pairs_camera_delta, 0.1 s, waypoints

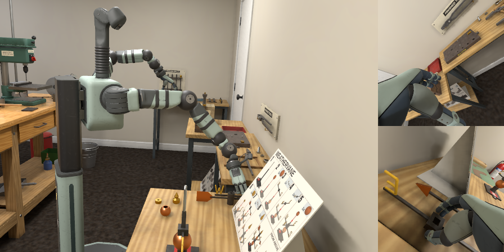R 240 291 1275, 31 93 20, -5 22 -97, 40, tips 13 13 104, 20 65 105, 6 65 105, -9 34 55. L -129 -214 1927, -6 97 22, -95 1 -30, 81, tips 13 10 103, 18 -89 104, 3 -89 105, -11 -90 102. Base. Camera 582, 5 -97 -23

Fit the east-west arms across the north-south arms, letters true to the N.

R: position x=+1 y=+2 z=+0 rotation rx=+0.0 ry=+0.0 rz=-0.1 grip=-1 thumb thumb_x=+0 thumb_y=+1 thumb_z=+0 index index_x=+0 index_y=+0 index_z=+0 middle middle_x=+0 middle_y=+0 middle_z=+0 ring ring_x=+0 ring_y=+0 ring_z=+0 | L: position x=-1 y=+0 z=+0 rotation rx=+0.2 ry=-0.6 rz=-0.2 | base forward=+0 left=+0 turn_left=+0.0
